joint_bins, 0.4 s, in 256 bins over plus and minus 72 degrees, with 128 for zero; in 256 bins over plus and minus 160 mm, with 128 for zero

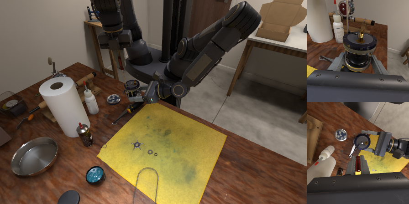R joints -52 40 -21 66 1 85 2, 446 75 242, -2 8 -100, -54 84 8, 11. L joints 42 34 27 125 65 41 28, 412 99 72, 30 -89 -34, -95 -32 0, 69. Torso joints 529. Base. Camera 863 514 594, -60 -41 -69, -56 83 0

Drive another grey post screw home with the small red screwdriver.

117 132 106 127 142 130 211 0 128 128 128 128 128 128 128 138 127 128 128 128
